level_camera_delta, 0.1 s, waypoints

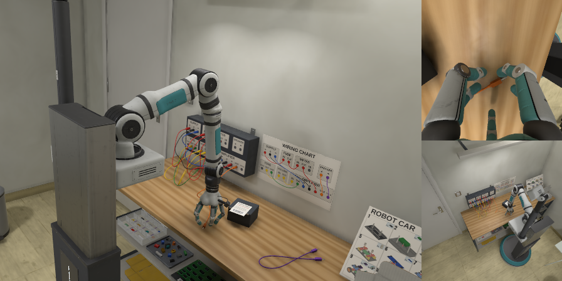R 71 889 1368, 1 99 -11, -99 2 15, 97, tips 0 -29 147, 27 -9 146, 29 40 147, -54 75 145, -29 -10 146. Base. Camera 1688, 3 34 94, 100 -9 0

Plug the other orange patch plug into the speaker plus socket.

R496484506483514499500t500500500i500500500m500500500r500500500l500500500 B500500500
